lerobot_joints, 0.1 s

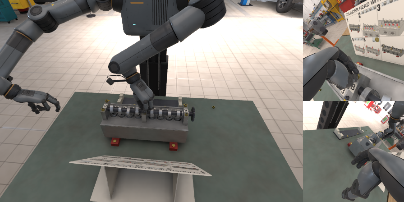R joints 40 72 -65 49 -51 88 43, 471 -461 185, 1 0 -100, -34 94 0, 72, tips 17 2 124, 28 91 125, 6 91 125, -13 40 67. L joints 93 20 -104 89 -108 89 -34, 449 -2 200, 0 1 -100, -58 -81 -1, 0, tips 16 -41 121, 24 -53 123, 6 -52 122, -14 -43 56. Torso joints 831. Base. Camera 912 85 704, -72 -8 -69, -9 100 -2
{"right_j1.pos": 39.6, "right_j2.pos": 72.0, "right_j3.pos": -65.5, "right_j4.pos": 48.6, "right_j5.pos": -51.4, "right_j6.pos": 88.1, "right_j7.pos": 43.3, "right_grip.pos": 75, "right_thumb_x.pos": 16.6, "right_thumb_y.pos": 2.3, "right_thumb_z.pos": 123.8, "right_index_x.pos": 27.6, "right_index_y.pos": 90.9, "right_index_z.pos": 124.7, "right_middle_x.pos": 5.6, "right_middle_y.pos": 91.0, "right_middle_z.pos": 124.6, "right_ring_x.pos": -13.1, "right_ring_y.pos": 40.1, "right_ring_z.pos": 66.9, "left_j1.pos": 92.6, "left_j2.pos": 19.9, "left_j3.pos": -104.4, "left_j4.pos": 89.3, "left_j5.pos": -108.4, "left_j6.pos": 89.5, "left_j7.pos": -33.8, "left_grip.pos": 0, "left_thumb_x.pos": 15.5, "left_thumb_y.pos": -41.4, "left_thumb_z.pos": 120.8, "left_index_x.pos": 24.1, "left_index_y.pos": -53.4, "left_index_z.pos": 123.2, "left_middle_x.pos": 5.6, "left_middle_y.pos": -52.3, "left_middle_z.pos": 122.5, "left_ring_x.pos": -13.6, "left_ring_y.pos": -42.8, "left_ring_z.pos": 56.3, "t1.pos": 830.8, "forward.pos": 0.0, "left.pos": 0.0, "turn_left.pos": 0.0}

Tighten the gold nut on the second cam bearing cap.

{"right_j1.pos": 40.1, "right_j2.pos": 71.3, "right_j3.pos": -65.7, "right_j4.pos": 47.6, "right_j5.pos": -51.6, "right_j6.pos": 88.4, "right_j7.pos": 43.2, "right_grip.pos": 75, "right_thumb_x.pos": 16.7, "right_thumb_y.pos": 2.6, "right_thumb_z.pos": 123.7, "right_index_x.pos": 28.0, "right_index_y.pos": 90.8, "right_index_z.pos": 124.6, "right_middle_x.pos": 5.6, "right_middle_y.pos": 90.7, "right_middle_z.pos": 124.5, "right_ring_x.pos": -13.2, "right_ring_y.pos": 40.0, "right_ring_z.pos": 66.4, "left_j1.pos": 96.5, "left_j2.pos": 24.6, "left_j3.pos": -108.8, "left_j4.pos": 100.2, "left_j5.pos": -119.5, "left_j6.pos": 76.9, "left_j7.pos": -47.3, "left_grip.pos": 0, "left_thumb_x.pos": 17.8, "left_thumb_y.pos": -45.2, "left_thumb_z.pos": 119.7, "left_index_x.pos": 23.5, "left_index_y.pos": -50.3, "left_index_z.pos": 122.1, "left_middle_x.pos": 5.6, "left_middle_y.pos": -51.2, "left_middle_z.pos": 122.2, "left_ring_x.pos": -13.4, "left_ring_y.pos": -42.6, "left_ring_z.pos": 56.6, "t1.pos": 830.3, "forward.pos": 0.0, "left.pos": 0.0, "turn_left.pos": 0.0}
